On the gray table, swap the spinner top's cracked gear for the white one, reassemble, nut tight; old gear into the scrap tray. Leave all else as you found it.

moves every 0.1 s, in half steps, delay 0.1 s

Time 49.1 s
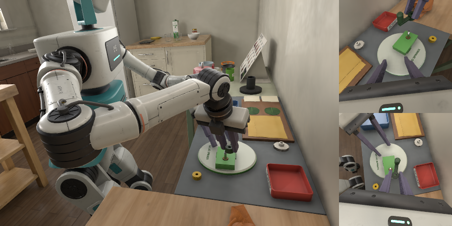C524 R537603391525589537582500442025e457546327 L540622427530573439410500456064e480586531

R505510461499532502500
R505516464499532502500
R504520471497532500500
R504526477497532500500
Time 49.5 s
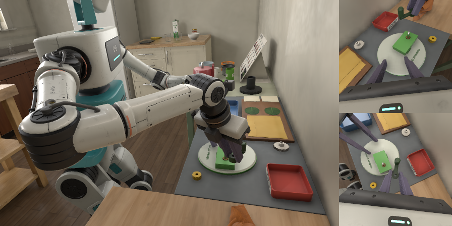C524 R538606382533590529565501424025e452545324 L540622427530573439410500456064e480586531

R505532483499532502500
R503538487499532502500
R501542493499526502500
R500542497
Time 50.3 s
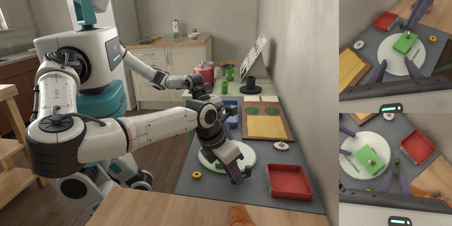C524 R539623378538591518543500410025e452549325 L540622427530573439410500456064e480586531

R500514500
hold
R500500500500500500512
hold
hold
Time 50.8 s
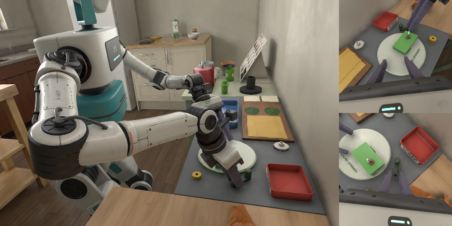C524 R539625378538591518543500410025e452550325 L540622427530573439410500456064e480586531

hold
hold
hold
hold
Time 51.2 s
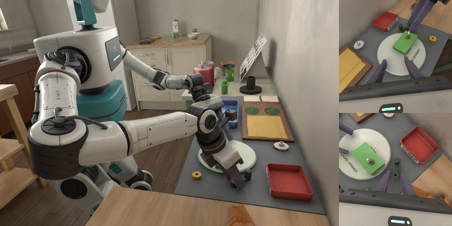C524 R539625378538591518543500410037e452550325 L540622427530573439410500456064e480586531

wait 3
R500488500
R500474500
R502456501
R502444501500498500540
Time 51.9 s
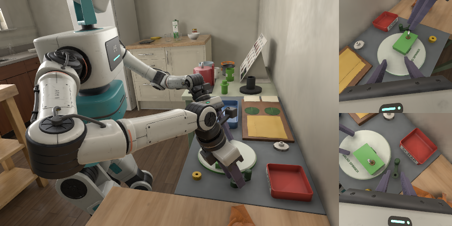C524 R539622378538591518543500410037e451549325 L540622427530573439410500456064e480586531

R500450503501486498540
R501460508501474498540
R500470516503470500540
R499474523504468498540
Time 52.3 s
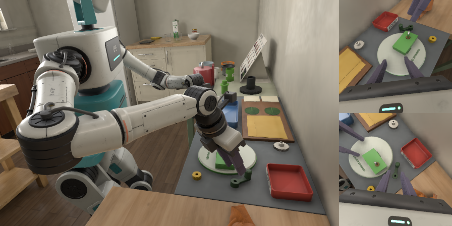C524 R539611379537590522552500414037e450546324 L540622427530573439410500456064e480586531

R497480527503468497520e509494502
R498484533501468498500e514496505
R500490540501468498500e523502510
R497496546503468500500
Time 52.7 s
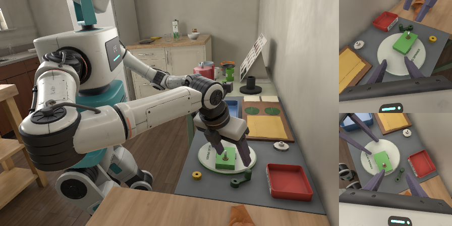C524 R538606385532589533571500430078e453545324 L540622427530573439410500456064e480586531

R496500553503470500500
R498500554503470497500
R496504550503468497500
R497510540501468498500
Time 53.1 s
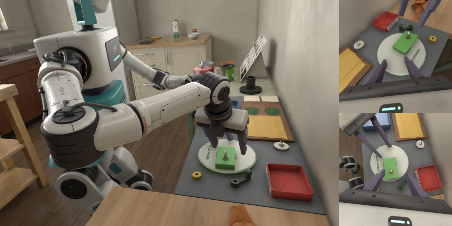C524 R538606395525588540584501446078e459547328 L540622427530573439410500456064e480586531

R496514529503470500500
R497518519504472498500
R499530507501482498500
R499544502
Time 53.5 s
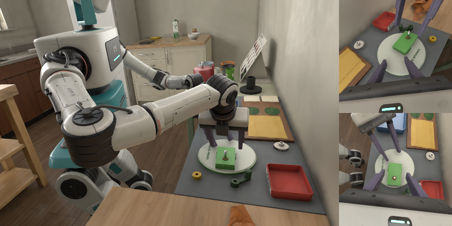C524 R537608403514587547596500471078e464550331 L540622427530573439410500456064e480586531

R500548500500500500500
R500546500
R501536498
R501524498
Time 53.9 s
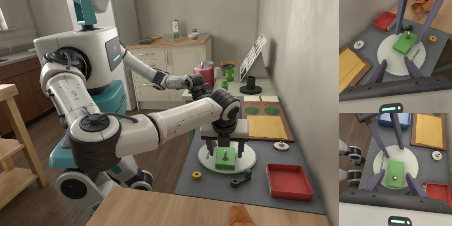C524 R536617404513587548596500473078e464554332 L540622427530573439410500456064e480586531

R500512500
R500504500
hold
hold
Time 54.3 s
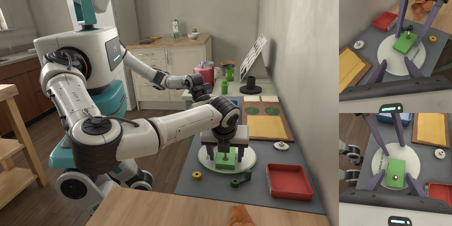C524 R537621404513587547596500473078e464555332 L540622427530573439410500456064e480586531

hold
R500500500500500500460
R500500500500500500460
R500500500500500500460
hold
R501502498500500500460
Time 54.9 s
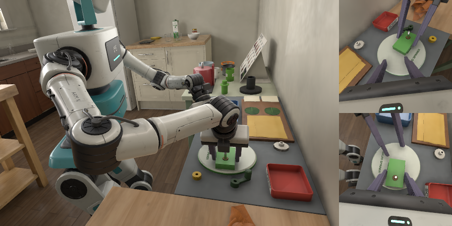C524 R536621404513587547596500473059e464555332 L540622427530573439410500456064e480586531

R501502498500500500490
R500496500500500500490
R500486500500500500490
R500470500
R502456501
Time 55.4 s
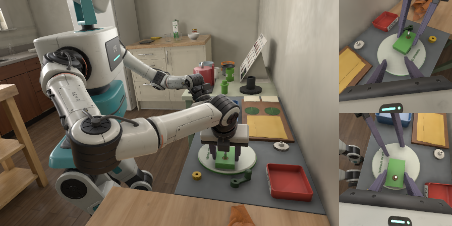C524 R536620404513587547596500473059e464554332 L540622427530573439410500456064e480586531

R503448500
R500448500
R497454495502508501500
R493468483502522501500
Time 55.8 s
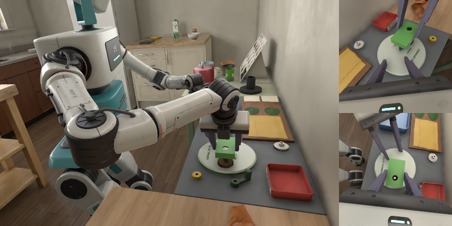C524 R536609404514587547596500473059e464551331 L540622427530573439410500456064e480586531

R482478466500530500500
R465486446500532500500
R453492432500530500500
R447496424500526500500
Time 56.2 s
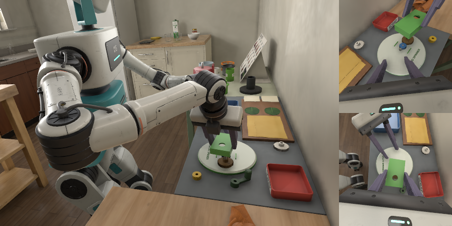C524 R533604398522587544590500457059e454546325 L540622427530573439410500456064e480586531

R447498421502526501500
R447500421502528501500
R447504421499530502500
R447512424499532502500
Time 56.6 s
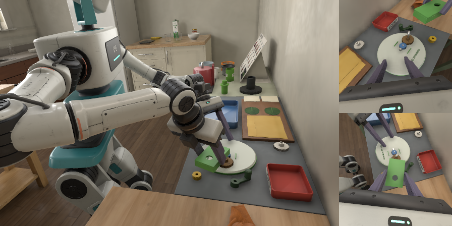C524 R520603379532587538577500436059e432537319 L540622427530573439410500456064e480586531

R454520431500532500500e422464504
R464528441500532500500e438472507
R475536456500534500500
R483546471500534503500
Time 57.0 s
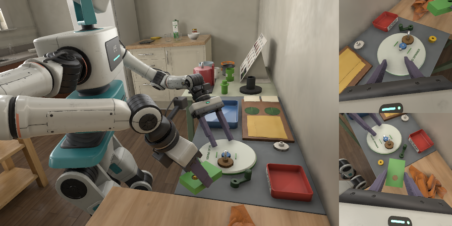C524 R510607364541587529559500419059e414528319 L540622427530573439410500456064e480586531

R493548483499524502500
R498546493500510500500
R500542500500502500500
R502540501
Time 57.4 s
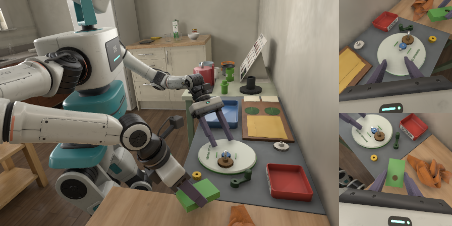C524 R507617360544587521543500410059e414527320 L540622427530573439410500456064e481586531

R500536500
R500524500
R501512498
R500506500
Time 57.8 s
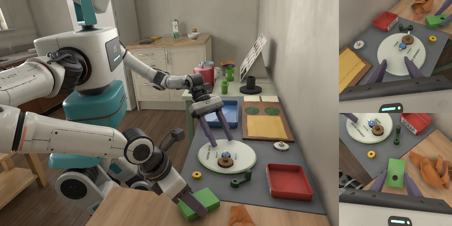C524 R507624360545587521543500410059e417529319 L540622427530573439410500456064e481586531

R500502500500500500519
hold
hold
hold
hold
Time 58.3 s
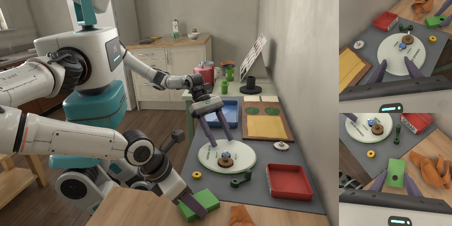C524 R507625360544587521543500410059e418529319 L540622427530573439410500456064e481586531

hold
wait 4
R500496500
R500488500
R500476500
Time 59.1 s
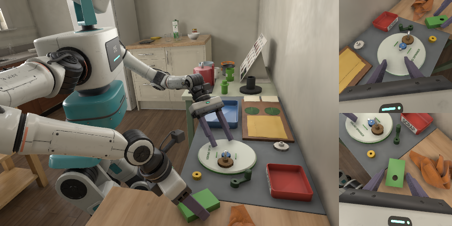C524 R507624360544587521543500410078e417529319 L540622427530573439410500456064e481586531

R502466501500502500460
R509448508501504498460
R517436520501506498460
R529442539501506498500
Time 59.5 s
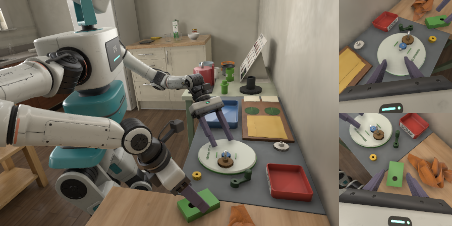C524 R508616361545587521542500409078e415527320 L540622427530573439410500456064e481586531

R544454560501506498464
R553472570500506497500
R556486573500506497500
R554496574501506498500
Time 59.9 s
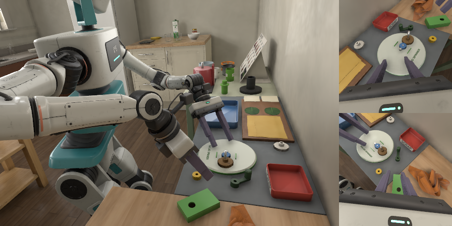C524 R515606370547586519538500407038e424533319 L540622427530573439410500456064e481586531

R556500576501506498500
R555502577500504497500e598546525
R552504575501504496500e591538532
R547512565503506497500e579534535
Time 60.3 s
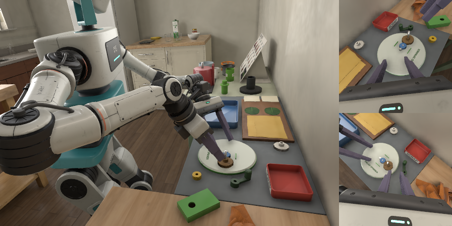C524 R529605389549585517533500406030e445544322 L540622427530574439410500456064e480586531

R537522551501508498500
R522532527
R506542508
R500544500
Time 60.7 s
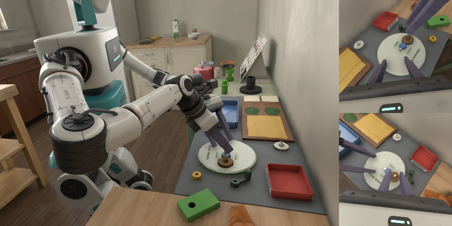C524 R537610400551585515529500404030e459551329 L540622427530573439410500456064e480586531

R498540499
R498530499
R500518500
R500508500
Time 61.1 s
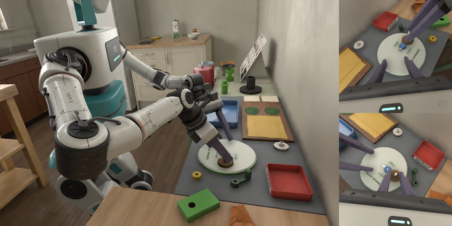C524 R537618400551585515529500404030e458554329 L540622427530573439410500456064e481586531

R500504500
hold
hold
hold
R501500498500500500470
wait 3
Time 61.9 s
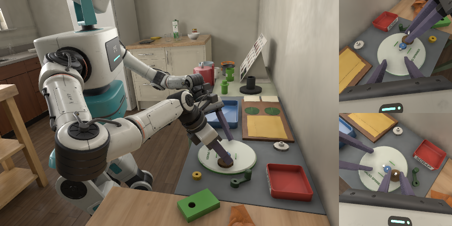C524 R537619400551585515529500404030e458555329 L540622427530573439410500456064e481586531

hold
hold
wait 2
R500496500
R500486500
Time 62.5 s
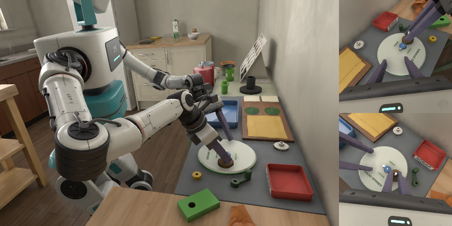C524 R537619400551585515529500404016e458555329 L540622427530573439410500456064e480586531

R502472501
R502458501
R500450500
R500446500
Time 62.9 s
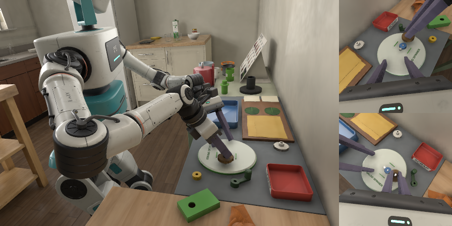C524 R537613400551584515529500404016e459553329 L540622427530573439410500456064e480586531

R515452492500504500500
R541464480500508500500
R563478470500510500500e522488509
R577488461500510500500
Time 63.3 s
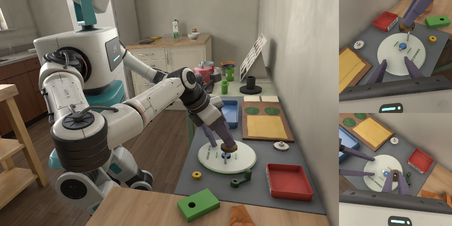C524 R541603398552585514526500404016e460550329 L540622427530573439410500456064e480586531

R584496459501508498500
R584500459501508498500
R581508459498508499500
R580516461498510499500
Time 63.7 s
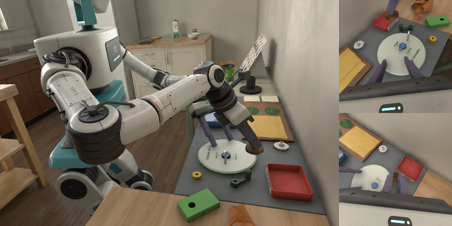C524 R556601390552585511521501402016e467549333 L540622427530573439410500456064e481586531

R573526466500512497500
R556538472500512497500
R534542482498510499500
R515534492
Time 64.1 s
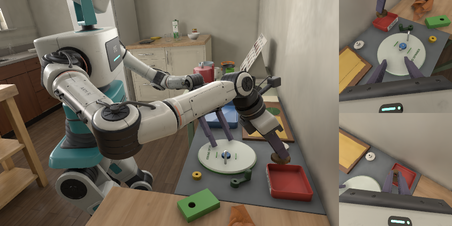C524 R572606382553584507513501401016e473552338 L540622427530573439410500456064e480586531

R503522497498504499500
R500510500500502500500
R500502500
hold
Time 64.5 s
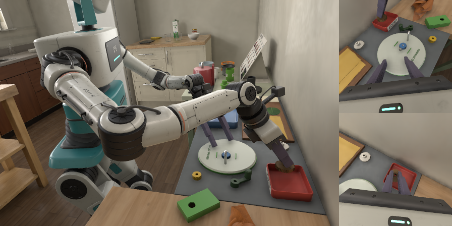C524 R575612381554584504509500400016e474554340 L540622427530573439410500456064e480586531

hold
hold
R503500487
R504500474
R504500469
